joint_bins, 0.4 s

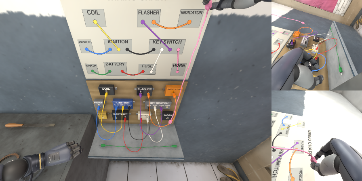R joints 90 61 -33 119 83 -56 -32, 495 -197 740, 95 10 -31, 3 91 41, 0, tips 17 39 124, 16 60 127, 6 45 63, -11 43 56, -22 42 51. L joints -14 86 -35 114 15 24 -3, 390 290 151, 63 -23 -74, -6 94 -34, 9, tips 15 -30 124, 15 -64 125, 6 -44 74, -10 -40 66, -21 -39 60. Torso joints 818. Base. Head 0 39. Camera 136 0 742, 78 -1 -62, -1 -100 0

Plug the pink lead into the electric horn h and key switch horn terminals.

130 125 127 126 127 126 128 1 128 128 128 128 128 128 128 128 128 128 128 128 128 128 128 128 128 128 127 127 128 129 24 128 128 128 128 128 128 128 128 128 128 128 128 128 128 128 128 128 128 128 128 128
